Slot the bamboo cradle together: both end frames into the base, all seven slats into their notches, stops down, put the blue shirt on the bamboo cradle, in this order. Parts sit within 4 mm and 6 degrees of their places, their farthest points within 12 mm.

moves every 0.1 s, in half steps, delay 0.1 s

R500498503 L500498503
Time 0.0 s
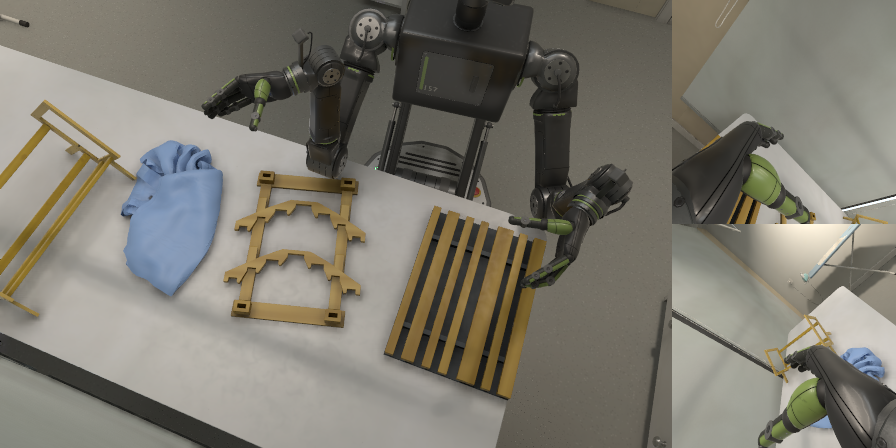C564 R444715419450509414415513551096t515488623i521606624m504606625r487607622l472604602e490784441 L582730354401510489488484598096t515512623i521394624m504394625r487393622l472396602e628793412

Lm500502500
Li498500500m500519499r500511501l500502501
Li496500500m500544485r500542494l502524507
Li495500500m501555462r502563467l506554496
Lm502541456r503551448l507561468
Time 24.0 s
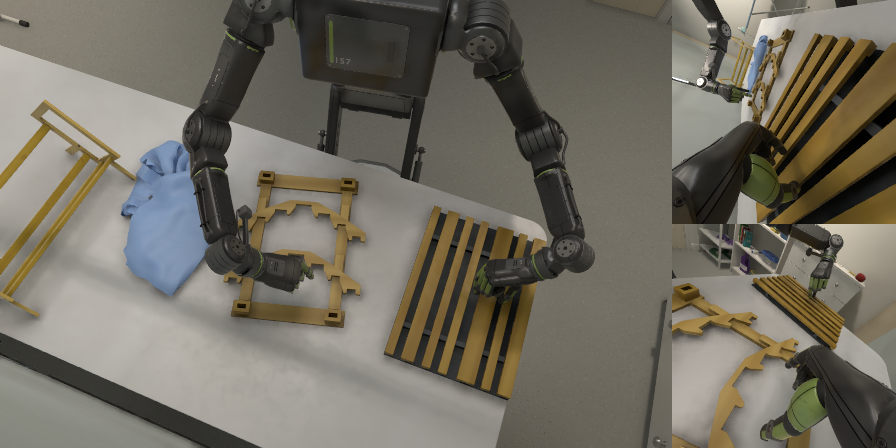C564 R468796369501598520600501490061t515495624i515599626m506544574r491540566l478539560e424745430 L582796354482591462593504464027t515482624i516424625m506456574r490460566l478461560e611755434

R506512525531500496500
R506508522527500498500
R505506516520500497500
R501504511511500499500
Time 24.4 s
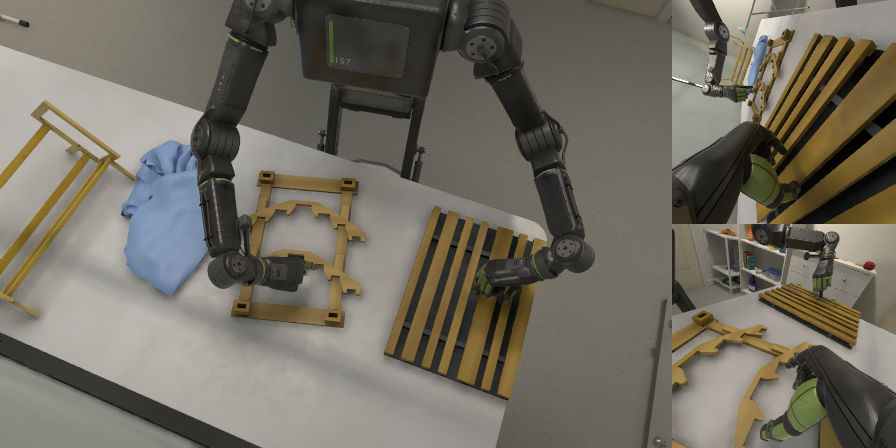C564 R469798375504591542600501490061t515495624i515599626m506544574r491540566l478539560e429744425 L582796354482591462593504464027t515482624i516424625m506456574r490460566l478461560e611755434

R500500507506500499500
R499498504
hold
hold
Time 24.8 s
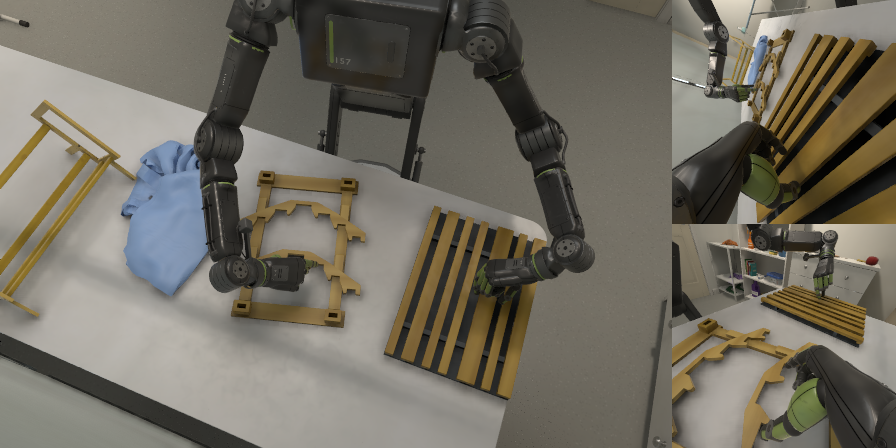C564 R470798376504588548600500490061t515495624i515599626m506544574r491540566l478539560e431743424 L582796354481591462593504464027t515482624i516424625m506456574r490460566l478461560e611755434

R498504503
R498510503
R498518503
R498522503
R500522503500500500500
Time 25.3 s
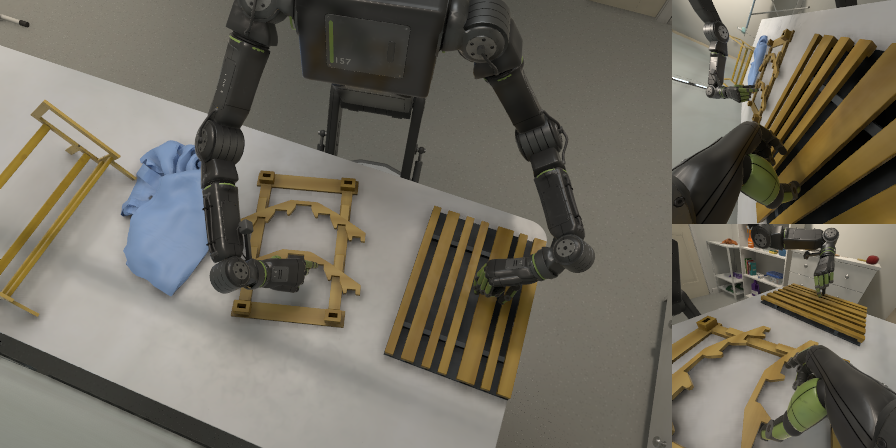C564 R470801377504588548600500490061t515495624i515599626m506544574r491540566l478539560e432744424 L582796354481591462593504464027t515482624i516424625m506456574r490460566l478461560e611755434

R500518503
R499512504
R498508509
R500504510
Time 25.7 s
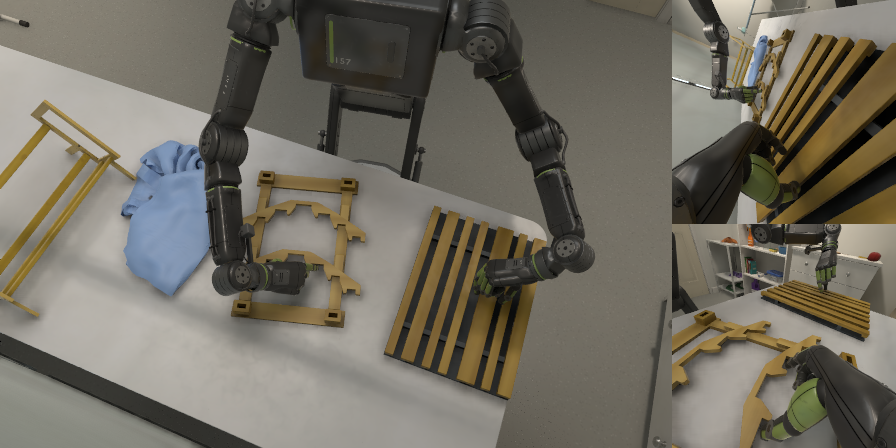C564 R470805377504588548600500490061t515495624i515599626m506544574r491540566l478539560e433744424 L582796354481591462593504464027t515482624i516424625m506456574r490460566l478461560e611755434

R500500510
hold
hold
hold
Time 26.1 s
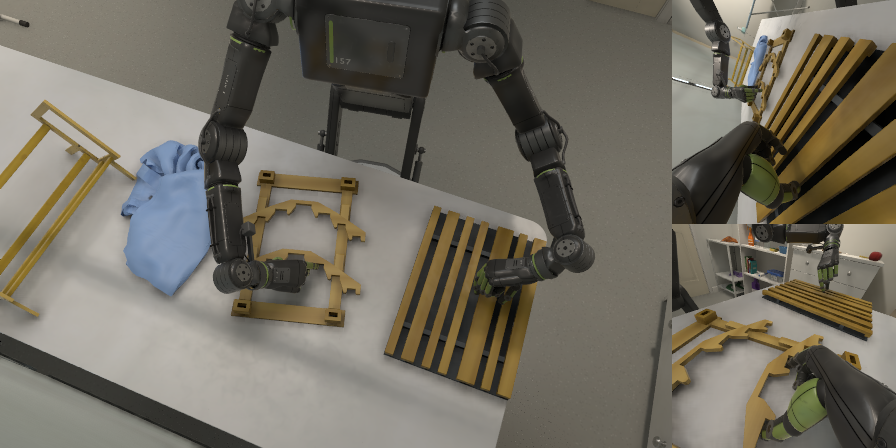C564 R470806378504588548600500490061t514495624i515599626m506544574r491540566l478539560e433745425 L582796354481591462593504464027t515482624i516424625m506456574r490460566l478461560e611755434

Rt500505500i500496500
hold
Rt501505500i501496500
Ri501496500
Rt501500500
Ri500496500
Rt500506501
Rt501514501i501490501m500500497r499501498l501501498
Rt501521501i501484501r500500497
Rt501520500i501483501m500500497r500500497l501501497
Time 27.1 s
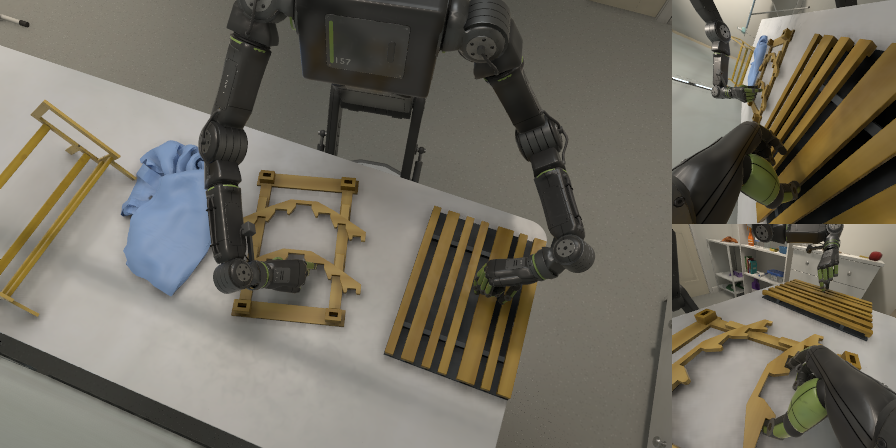C564 R470806378504588548600500490052t515501624i515592625m506544572r490540565l479539558e433745425 L582796354481591462593504464027t515482624i516424625m506456574r490460566l478461560e611755434

R499498502500496500500t501520500i501482501m500500497r500500497
R500500503500488500500t501519500i501482500m500500497r500500497l500500498
R500500503500484500500m500500497r500500497l500500498
R500500503499482502500m500500497r500500497l500500498
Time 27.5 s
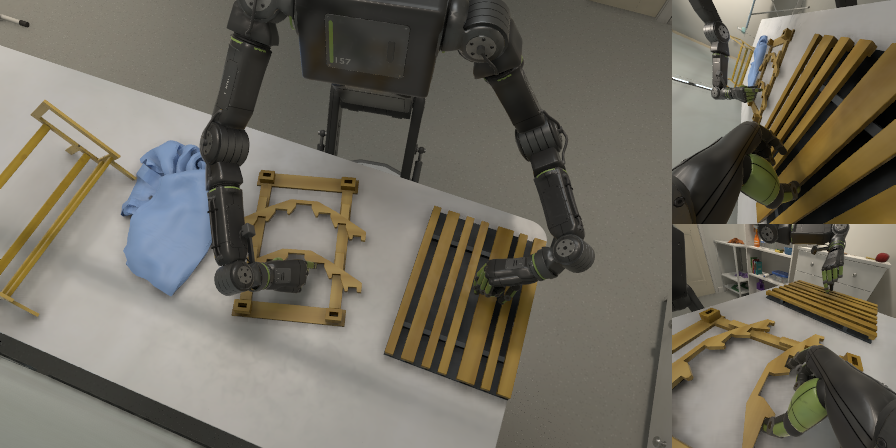C564 R470806378502588548600500495051t516502625i515592626m506544569r490540561l479540556e434744424 L582796354482591462593504464027t515482624i516424625m506456574r490460566l478461560e611755434

R502498504499484502500
R500494503500488500500t498519500m500500497r500501497l500501498
R498486503500496500500
R499478502500504500500m500500497l500501498
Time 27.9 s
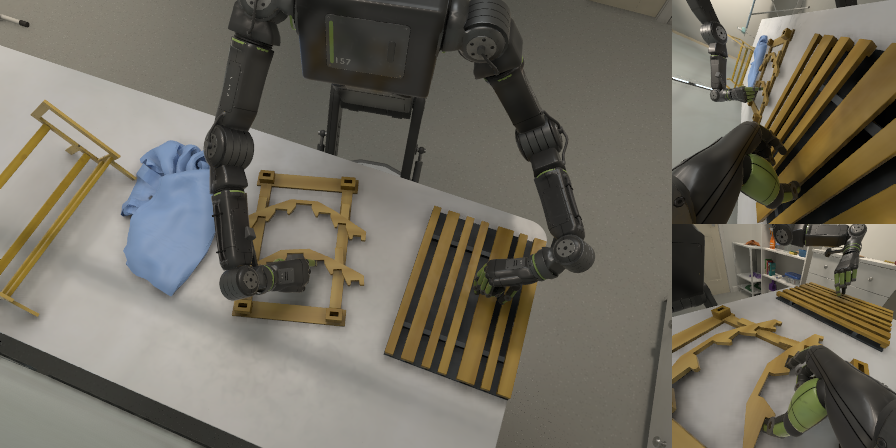C564 R470806378497588548600500505051t515502625i515592625m506544565r491540558l479541553e437742420 L582796354481591462593504464027t515482624i516424625m506456574r490460566l478461560e611755434

R497478500494506501500
R498480496486504502500m500501498r499501499l500501498
R497480490476504502500
R497478488469502501500
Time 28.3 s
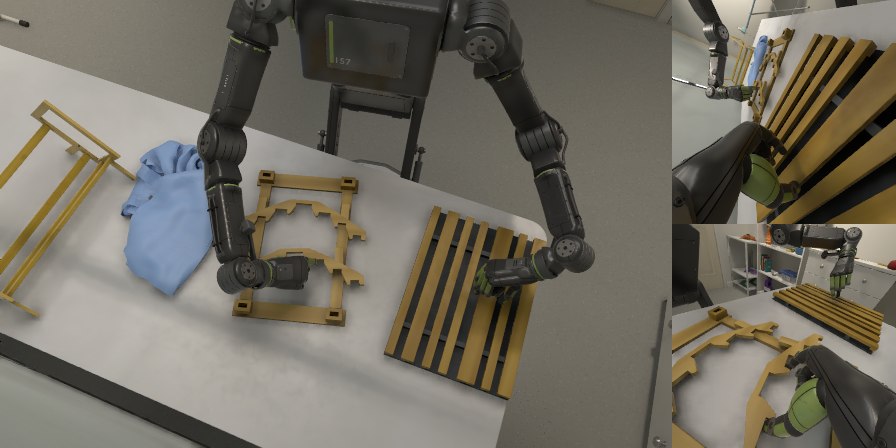C564 R470802377498591541600502502052t514502625i515592625m506545563r490541557l478542551e433744424 L582796354481591462593504464027t515482624i516424625m506456574r490460566l478461560e611755434

R495476486466502502500r500502499
R497476485464504500500
R497476485464504500500
R495478484465502503500
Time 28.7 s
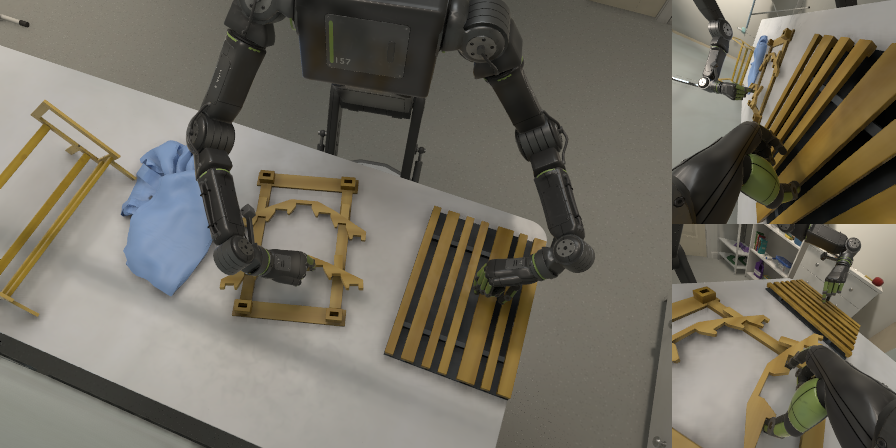C564 R469798373498599516600502499052t514502625i515592625m506545562r490543556l478542550e425746431 L582796354481591462593504464027t515482624i516424625m506456574r490460566l478461560e611755434

R495480481463502502500
R496484479463502502500
R496486479463504502500e481504525
R495488476463504502500
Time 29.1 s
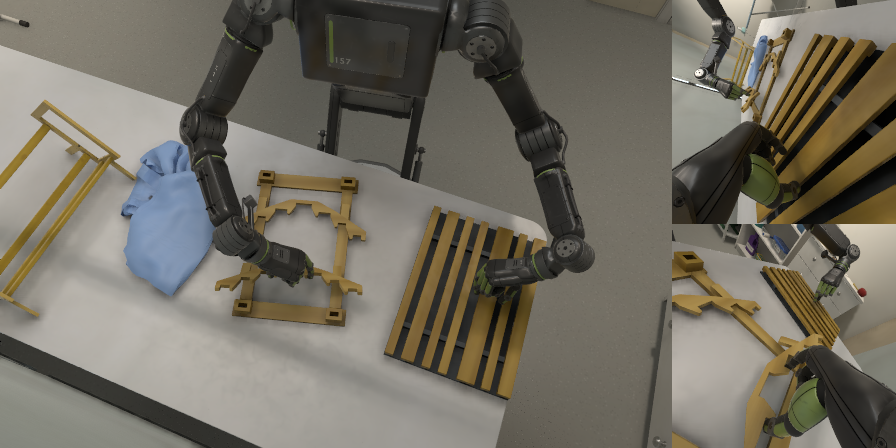C564 R469794367497599489600503497052t514502625i515592625m506545562r490543556l478542550e420748438 L582796354481591462593504464027t515482624i516424625m506456574r490460566l478461560e611755434

R494490475466502502500
R495490474464502500500
R495492474463502502500t502518500
R495492474463502502500
